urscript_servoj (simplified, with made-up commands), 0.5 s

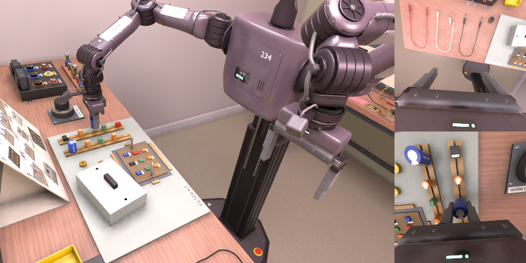R joints 97 65 -123 85 -64 5 117, 468 -441 67, 0 0 -100, -12 -99 0, 29. L joints -11 141 23 102 -81 50 123, 432 340 429, 0 0 -100, 0 -100 0, 110. Torso joints 789. Base. Camera 870 486 789, -59 -55 -59, -74 65 14
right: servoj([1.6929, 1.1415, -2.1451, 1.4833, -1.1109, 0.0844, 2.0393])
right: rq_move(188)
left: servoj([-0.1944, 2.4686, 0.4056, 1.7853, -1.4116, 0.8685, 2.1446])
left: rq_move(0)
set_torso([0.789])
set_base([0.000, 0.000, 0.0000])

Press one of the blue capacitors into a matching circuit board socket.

right: servoj([1.7370, 1.0866, -2.1334, 1.6610, -1.1494, 0.0361, 2.2441])
right: rq_move(255)
left: servoj([-0.1942, 2.4707, 0.4051, 1.7823, -1.4130, 0.8710, 2.1416])
set_torso([0.788])
set_base([0.000, 0.000, 0.0003])
